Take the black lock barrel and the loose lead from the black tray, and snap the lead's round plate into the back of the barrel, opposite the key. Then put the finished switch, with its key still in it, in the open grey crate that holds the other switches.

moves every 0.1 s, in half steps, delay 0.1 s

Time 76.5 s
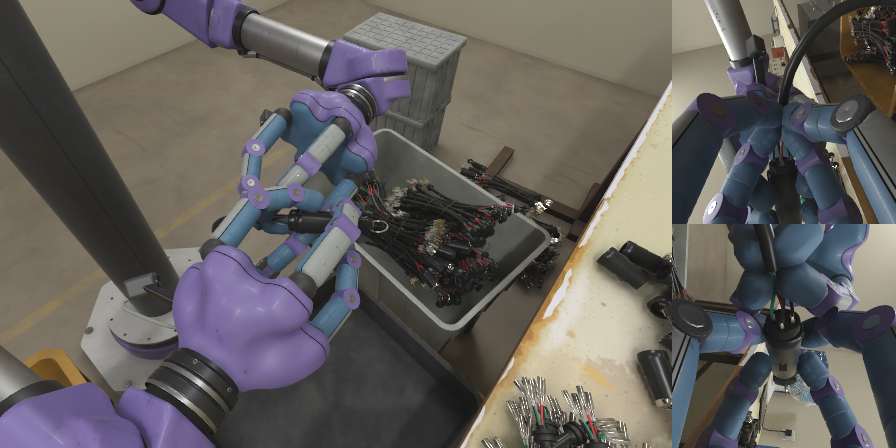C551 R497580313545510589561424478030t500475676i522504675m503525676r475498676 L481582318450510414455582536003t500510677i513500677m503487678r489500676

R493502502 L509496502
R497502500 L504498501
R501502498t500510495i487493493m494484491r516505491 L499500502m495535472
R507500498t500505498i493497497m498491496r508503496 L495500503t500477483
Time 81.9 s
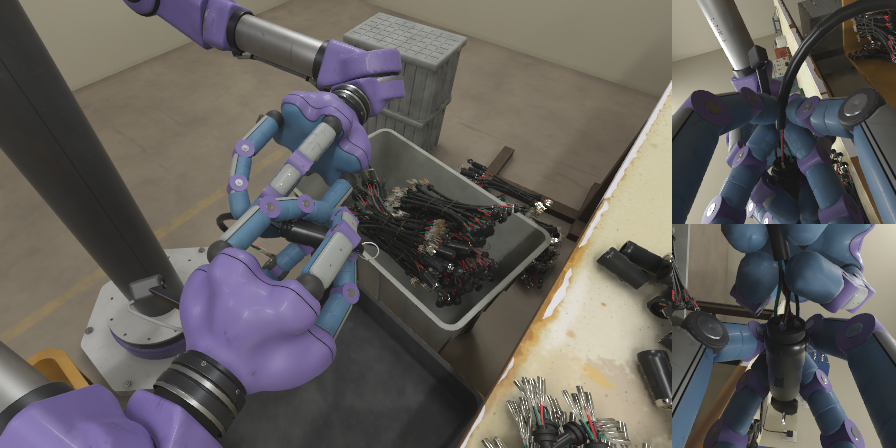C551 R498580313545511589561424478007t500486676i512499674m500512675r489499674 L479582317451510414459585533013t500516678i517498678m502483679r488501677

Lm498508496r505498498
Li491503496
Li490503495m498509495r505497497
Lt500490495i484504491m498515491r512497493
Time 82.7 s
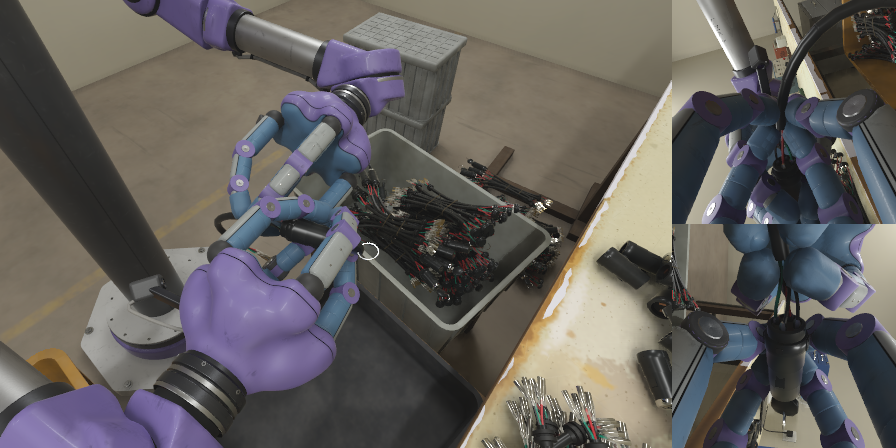C551 R498580313545511589561424478007t500486676i512500674m500512675r489499674 L479582317451510414459585533010t500515678i516498678m502485678r490501676

Lt501488493i480505488
hold
Rt500498501i502500501m500502500r498501501
Rt500487502i514500503m500513502r486501503
Rt500482502i522500504m500522504r477500504
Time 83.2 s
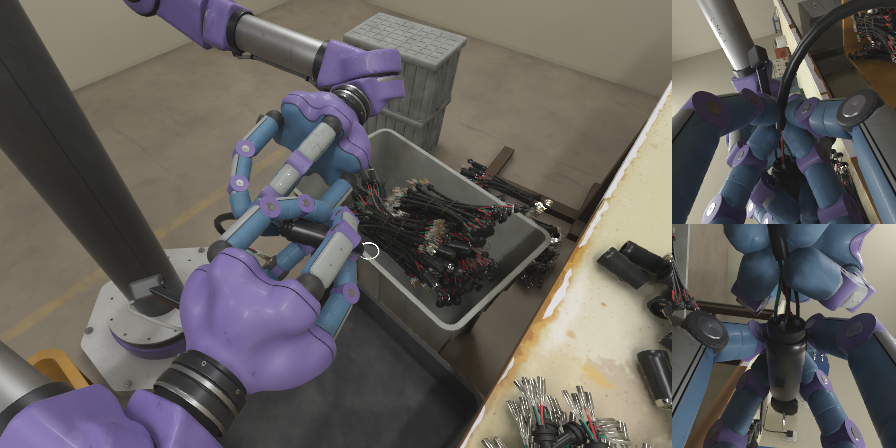C551 R498580313545511589561424478014t500482677i515500675m500515675r485500676 L479582317451510414459585533010t500515678i516498678m502485677r489501676

Rt500481502i521500504m500522504r478500504 Lt501488493i479506488m496518490r513495493
Rr486500502
Ri512499502
R499500502498500499500i510499502 Lt501487493i480507488m496517490r513494492
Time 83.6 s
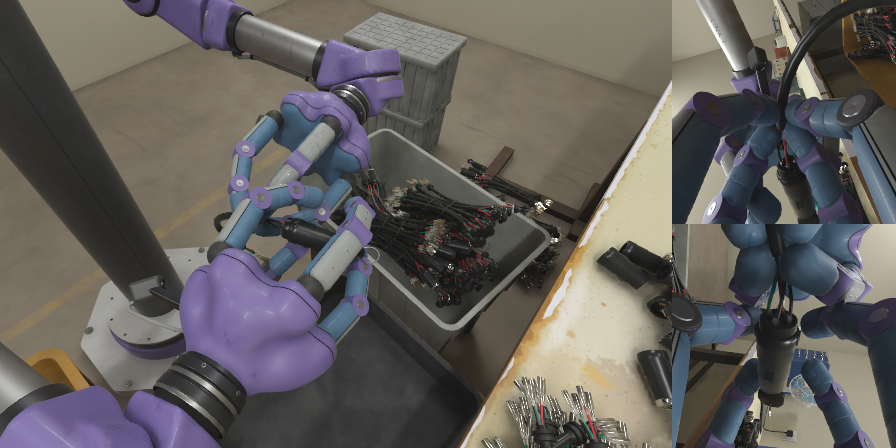C551 R498580312545511589561424478053t500464679i532501678m500536679r464500679 L479582317451510414459585533010t500515678i516499678m502486678r489502677

Ri510498502r499500500 Lt501487492i480507487r513493492
Rt500498500 Lt501487492
Ri508496502 Lt501487492i480507487m496516490
Lt502487492i480508487
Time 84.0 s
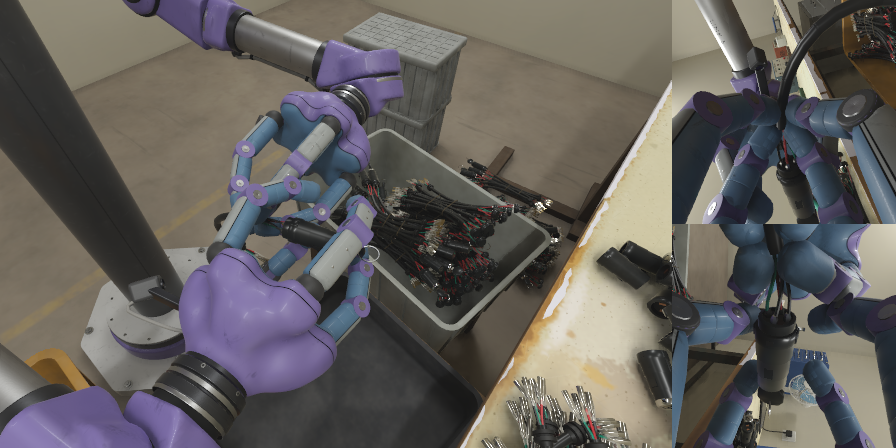C551 R498580312544511589561424479055t500463679i538502679m500537679r464500679 L479582317451510413459585533010t500515678i516499678m502486678r489502677

Lt502487492r513492492
R494502495i505495501 Lt502487492m495516490
R488500483500500500500i504495501 Lt502487492r512492492
R486498479499496502500t500500501 Lt502487492i480509487
R488498483499492502500i501497501 Lt502487492
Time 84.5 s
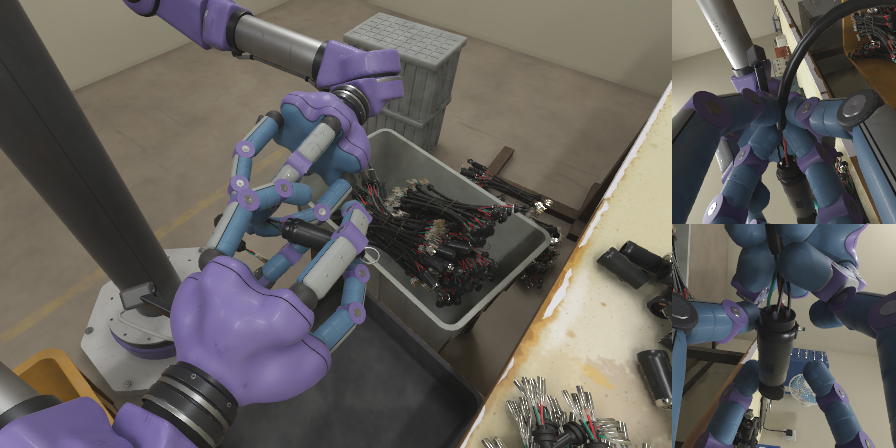C551 R496580309543511589562424479056t500462679i541498680m500537679r463500679 L479582317451510413459585533010t500515678i515499678m501486678r489502677

R491498488500490503500t500501500i500498500 Lt502487492r513491492
R490498490500490503500i497501500 Lt502487492
R492496491500490503500i496503499 Lt502487492i480510487
R492498494500488503500i496503499 Lt502487492
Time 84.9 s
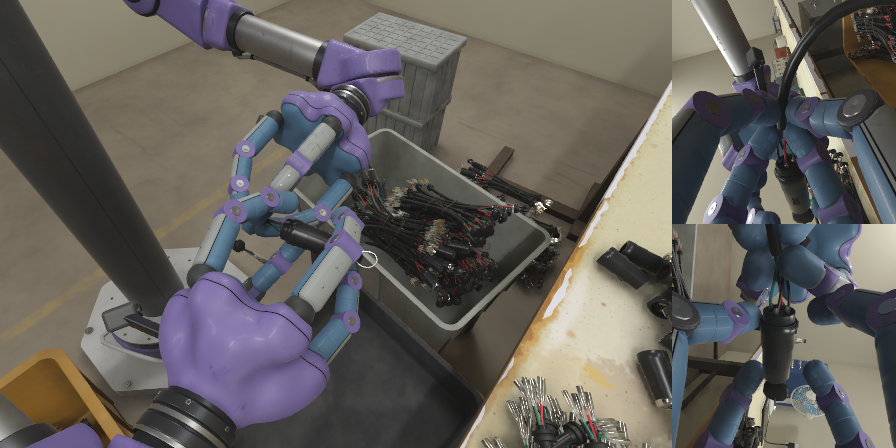C551 R494579307537511592565425484055t500463679i539498680m500537679r463500679 L479582317451510414459585533010t500515678i515499678m501486678r489502677

R497498495 Lt502487492
R498498499 Lt502487492
Lt502487492i480511487
Lt502487492r512491493
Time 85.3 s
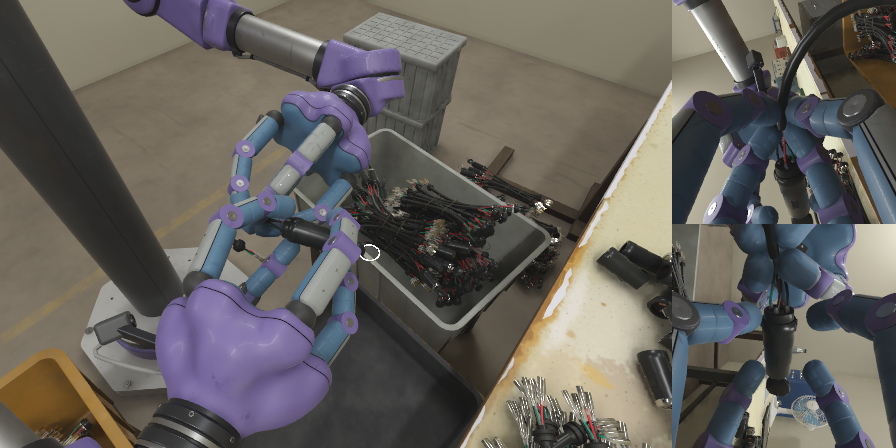C551 R493579307533512594566426486055t500463679i537500679m500537679r463500679 L479582317451510414459585533010t500515678i515499678m501486678r489502677

Lt502487492
Lt502487492
R502502501502502501500 Lt502487492r512490492
R504504501502504501500 Lt502487492
R504506501500506503500 Lt502487492
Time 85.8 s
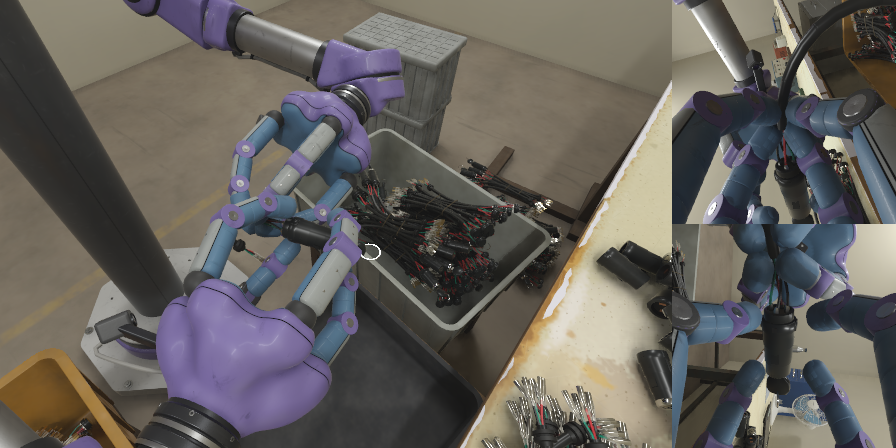C551 R494579307535511593566426484055t500463679i537500679m500537679r463500679 L479582317451510414459585533010t500515678i515499678m501486678r489502677

R504504501500506503500 Lt502487492r512490493
R502504501 Lt503487492
Lt503487492
Lt503487492
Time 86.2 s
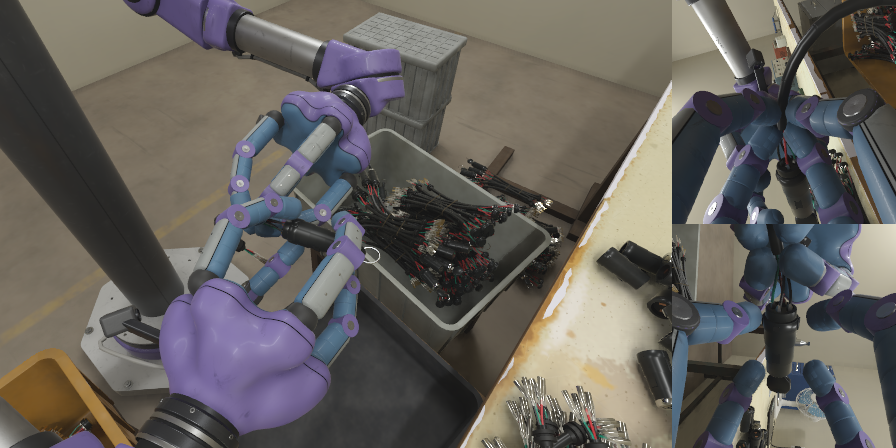C551 R494580307537512592566427483055t500463679i537500679m500537679r463500679 L479582317451510414459585533010t500515678i515499678m501486678r489502677

Lt503487492
Rt500504500i496500500m500495500r504500500 Lt503487492m495516490
Rt500505500i495500500m500494500r506500500 Lt503487492
Rt500505500i495500500m500494500 Lt503487492
Rt500505500i495500500m500494500r506500500 Lt503486492
Rt500506500i495500500m500494500r506500500 Lt503486492
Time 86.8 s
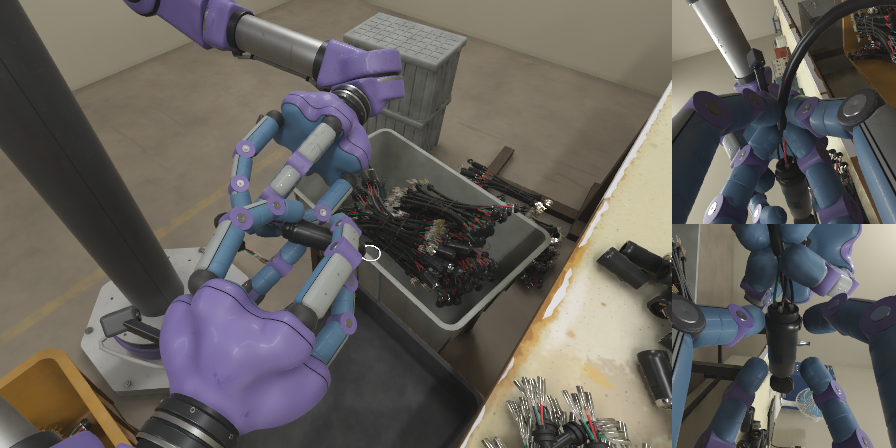C551 R494580307537512592566427483044t500468679i532500679m500531679r468500679 L479582317451510414459585533010t500515678i515499678m501486678r489502677

Rt500500499i498500500m500494500r506500500 Lt503486492
Rt500502499i497500499m500497499r502500499 Lt503486492
Rt500505498i493499497m499493497r506501497 Lt503486492
Rt500509497i489499495m499490495r510501495 Lt503486492
